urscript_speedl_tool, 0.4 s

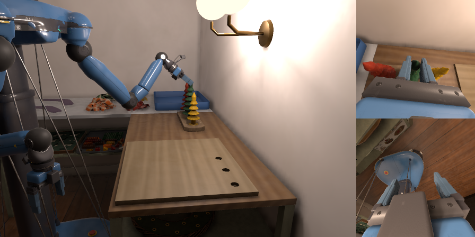R -440 513 721, 0 100 0, -31 0 -95, 94. L 77 221 1483, 77 63 1, 1 0 -100, 25. Base. Camera 1276, 0 29 96, 100 -1 0

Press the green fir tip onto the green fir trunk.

speedl(in_tool([0.000, 0.000, 0.000, 0.00, 0.00, 0.00]), a=5) # right
rq_move(0) # right
speedl(in_tool([0.015, 0.000, -0.012, 0.00, 0.00, 0.00]), a=5) # left
rq_move(254) # left
set_base([0.000, 0.000, 0.000])
